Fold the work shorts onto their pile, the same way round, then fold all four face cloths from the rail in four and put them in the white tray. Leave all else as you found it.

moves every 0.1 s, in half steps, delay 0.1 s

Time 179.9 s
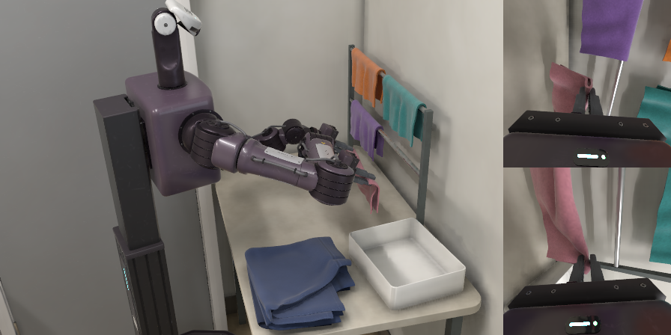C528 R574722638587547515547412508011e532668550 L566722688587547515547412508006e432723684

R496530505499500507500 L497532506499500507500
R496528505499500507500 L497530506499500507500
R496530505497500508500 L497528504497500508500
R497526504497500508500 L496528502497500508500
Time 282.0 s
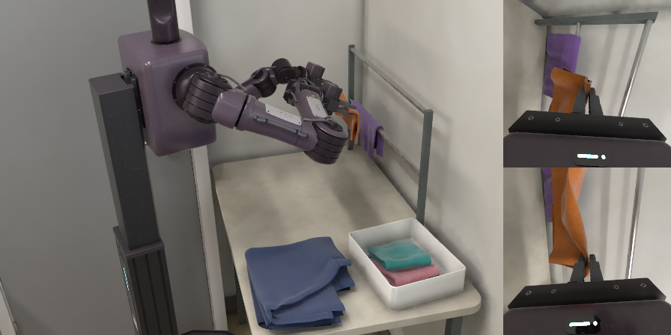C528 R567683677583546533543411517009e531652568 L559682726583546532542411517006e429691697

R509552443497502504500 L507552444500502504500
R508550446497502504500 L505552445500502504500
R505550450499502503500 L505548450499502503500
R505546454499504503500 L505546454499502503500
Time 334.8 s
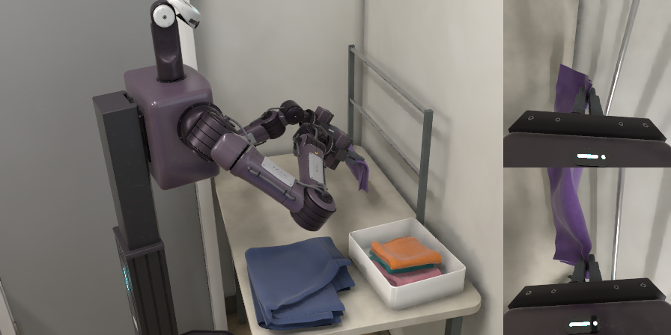C528 R570716657579556523554417516006e521689553 L562717707580555523553417516006e434718682

R505514463500504500500 L504514464
R504514469 L503514467500502500500
R503516471 L503514471
R504514473 L503514476
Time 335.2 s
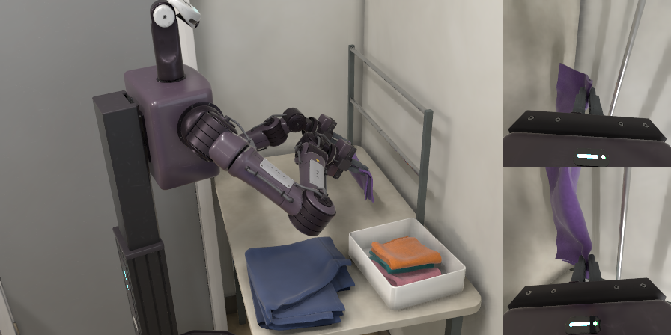C528 R572720649580556522554417514006e520687546 L563720699580556522553417515006e434718683

R504514478 L504514478500502500500
R502514478499502498500 L502514478
R500512482 L501512481
R501510486 L501510484
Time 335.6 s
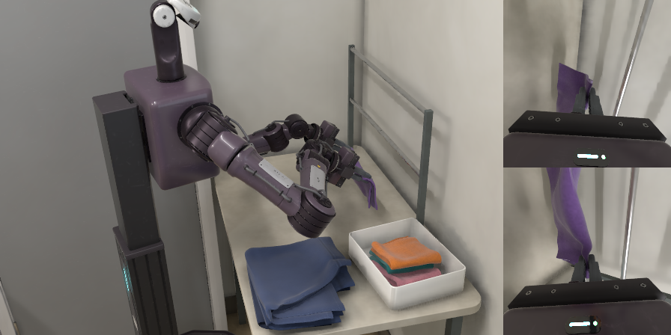C528 R573723644580556521554417514006e520684543 L565723694580556521554417515006e434718682

R500512487 L502510487
R501510488 L502510487502502499500
R501504493
L497500499
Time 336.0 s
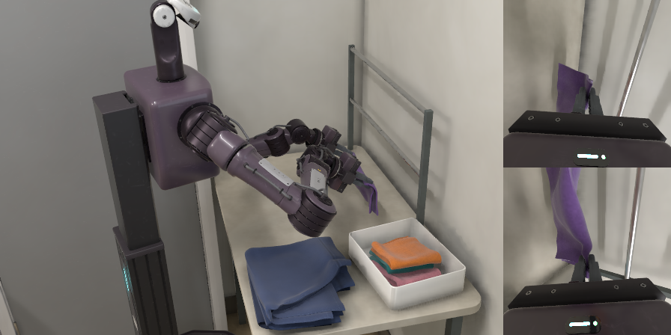C528 R574726641580556521554417514006e520683541 L566726691581555521554417514006e434718682

hold
hold
hold
R496500502
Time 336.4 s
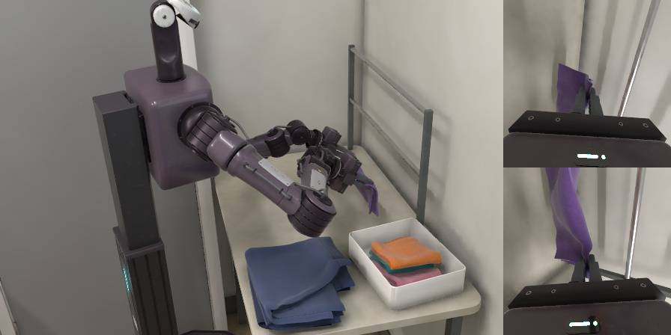C528 R574726641580556521554417514006e519683540 L566726691581555521554417514006e434718682

R496500505 L496498505
R496498505
hold
hold
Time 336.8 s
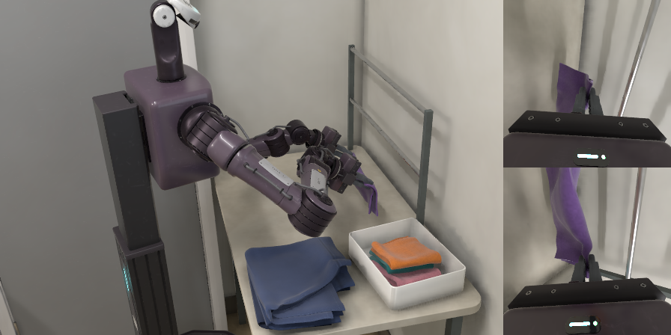C528 R574726642580556521554417514006e520683541 L566726691581555521554417514006e434718682

hold
hold
hold
R496506502 L498506501
R496514502 L498516501
